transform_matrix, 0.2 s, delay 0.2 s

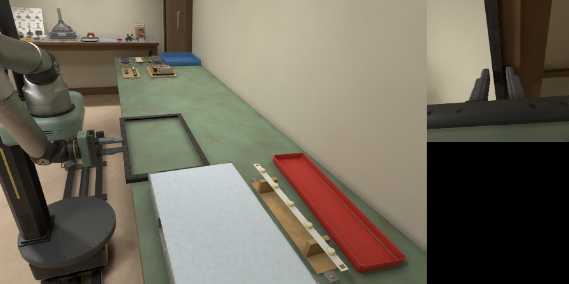R 271 -258 -9, 100 -1 1, 1 0 -100, 25. Base. Camera 280 -1102 461, 31 82 -48, 94 -33 6
matrix: -0.008 0.006 1.000 0.271 -1.000 -0.003 -0.008 -0.258 0.003 -1.000 0.006 -0.009; gripper: 0.025
base: 0.000 0.000 0.000

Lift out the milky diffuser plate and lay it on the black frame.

matrix: -0.008 0.006 1.000 0.250 -1.000 -0.003 -0.008 -0.303 0.003 -1.000 0.006 0.017
